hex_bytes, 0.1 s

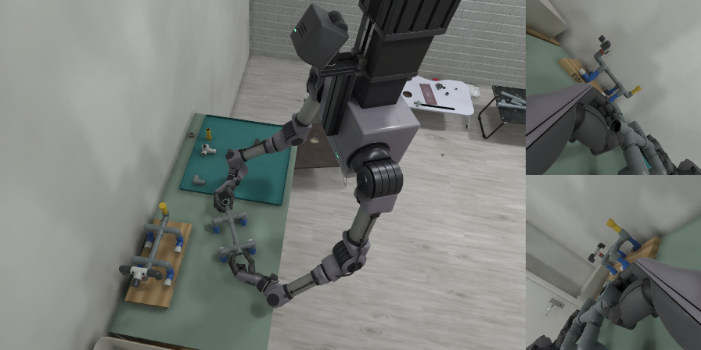R -117 1323 750, 29 1 -96, -96 4 -29, 19, tips 15 29 124, 22 62 125, 5 63 125, -12 41 57, -27 39 52. L -54 1326 541, -29 0 96, 96 1 29, 19, tips 15 -28 124, 22 -63 125, 5 -61 125, -12 -41 58, -27 -38 54. Base. Camera 1428, 2 82 57, 100 -3 0

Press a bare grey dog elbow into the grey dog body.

8007FE7F3800800800F498008008008008008008008008008008008008008008008007FE7F4800800800F4C8007F37F38008008008008008008008008007FF7FD7F0800800800
